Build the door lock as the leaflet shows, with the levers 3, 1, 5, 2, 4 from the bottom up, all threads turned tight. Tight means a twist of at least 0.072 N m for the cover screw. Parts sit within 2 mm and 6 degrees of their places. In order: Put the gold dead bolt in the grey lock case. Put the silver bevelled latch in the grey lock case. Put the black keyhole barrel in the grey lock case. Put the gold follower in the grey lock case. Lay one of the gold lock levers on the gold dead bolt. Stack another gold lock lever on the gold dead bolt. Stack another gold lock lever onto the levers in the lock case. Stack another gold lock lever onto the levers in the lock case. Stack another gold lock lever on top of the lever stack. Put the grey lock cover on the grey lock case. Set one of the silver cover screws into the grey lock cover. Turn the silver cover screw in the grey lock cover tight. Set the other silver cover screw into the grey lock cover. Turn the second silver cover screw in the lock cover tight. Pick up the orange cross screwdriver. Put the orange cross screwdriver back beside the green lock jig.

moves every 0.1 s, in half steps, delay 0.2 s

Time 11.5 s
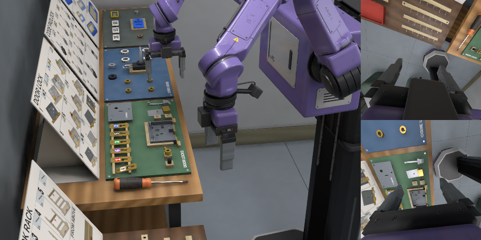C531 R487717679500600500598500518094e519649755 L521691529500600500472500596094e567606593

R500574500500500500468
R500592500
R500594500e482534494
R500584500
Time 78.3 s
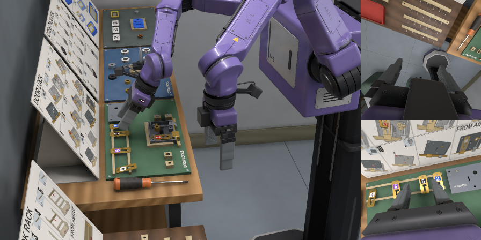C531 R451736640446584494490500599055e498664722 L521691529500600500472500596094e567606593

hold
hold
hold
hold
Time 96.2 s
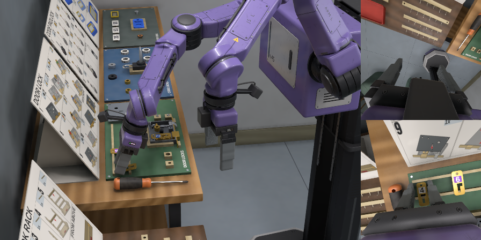C531 R455746595465594496488500599035e503676674 L521691529500600500472500596094e567606593

hold
hold
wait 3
R501476502
R506450508e489478522
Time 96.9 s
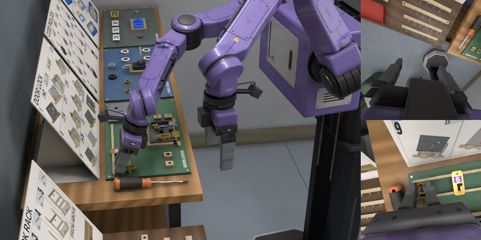C531 R455746595465594496488500599025e503676674 L521691529500600500472500596094e567606593

R521432539499500506500
R543436576499500511500
R561456612498500517500
R572476629499500518500e474446641
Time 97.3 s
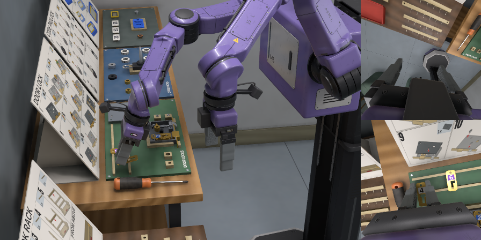C531 R457738598464593496488500599025e502673678 L521691529500600500472500596094e568607593

R574492635499500518500e486462634
R573500631499500518500e496476621
R565504617500500516500e504480604
R557506598500500513500e508486583
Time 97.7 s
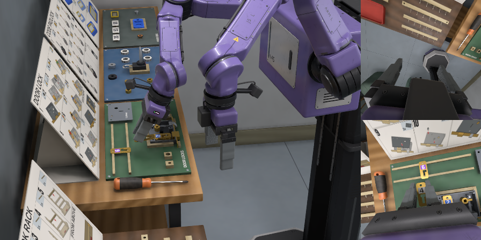C531 R469734619453588493487501599025e496663701 L521690529500600500472500596094e568607593

R538512567
R523518538501502504500
R508520517
R504516505
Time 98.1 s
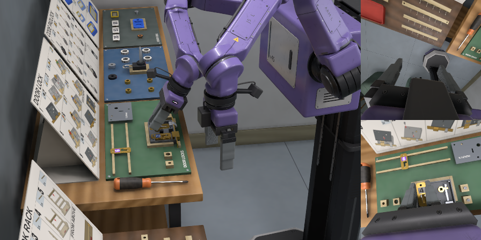C531 R478735635447584493487500599025e497661717 L521691529500600500472500596094e567606593

R501510502
R501506502
hold
hold
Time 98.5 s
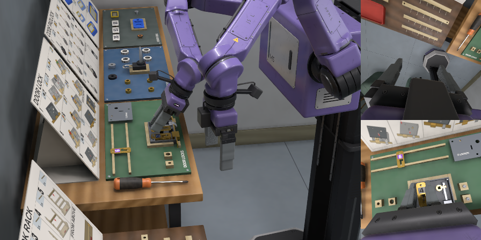C531 R479737636446584494488500599025e497661717 L521691529500600500472500596094e567606593

hold
hold
R500500500
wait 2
R500502500
R499504498500502500500
R497508500
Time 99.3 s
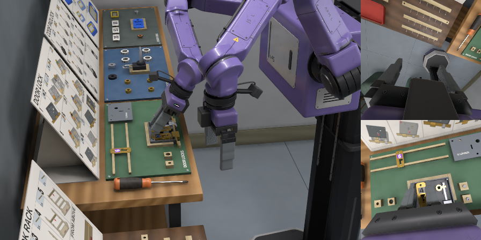C531 R479738636446584494488500599025e497662717 L521691529500600500472500596094e567606593

R500510500
R500512500
R501514502
R500514500
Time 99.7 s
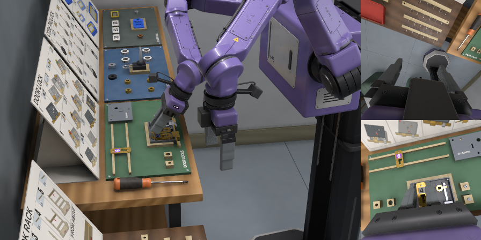C531 R479739636446584494489500599025e497662717 L521691529500600500472500596094e567606593

R500514500
R500514500
R500514500
R500512500
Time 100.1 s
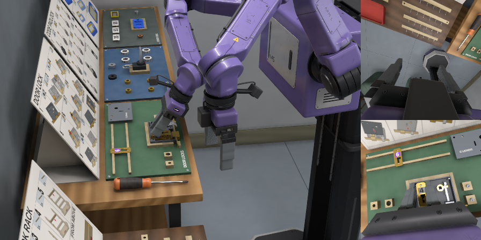C531 R479742636446584494489500599025e497663716 L521691529500600500472500596094e567606593

hold
hold
hold
R500500500500500500510
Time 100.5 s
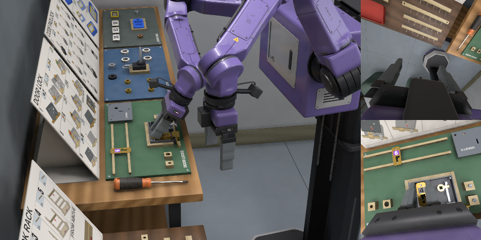C531 R479743636446584494489500599025e497664716 L521691529500600500472500596094e567606593

R500500500500500500505e500506503
Re500506503
hold
hold
hold
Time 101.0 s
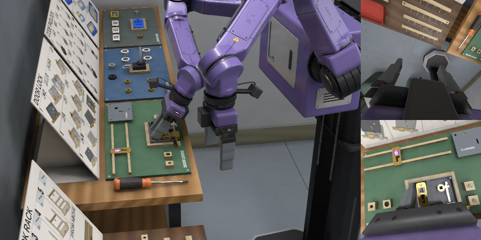C531 R479743636446584494489500599030e497665716 L521691529500600500472500596094e567606593

R500478503
R495458509499506498500
R471450538500530490500e507472525
R451464567499556480500e509476534
R439482587498578471500e509484534
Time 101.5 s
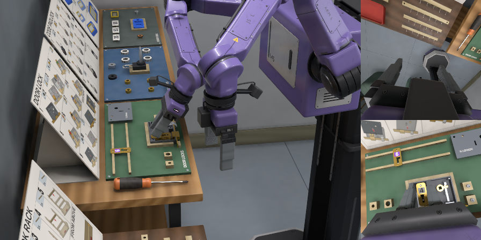C531 R478741636446584494489500599030e497663717 L521691529500600500472500596094e567606593

R439494587492586468540e508486527
R445500579489590467540e507490525
R450502573485590468540e507494525
R454502567482590471524e507504528
